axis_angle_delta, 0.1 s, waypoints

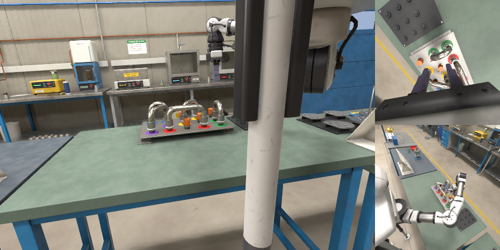R 781 15 241, 1 0 -100, -96 26 -1, 42. Base. Camera -150 311 313, 95 -15 -29, -17 -98 -6

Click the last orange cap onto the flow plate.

position: -0.3 0.0 0.3; rotation: 0.15 0.99 0.04 0.4
base: 0.1 0.0 0.0
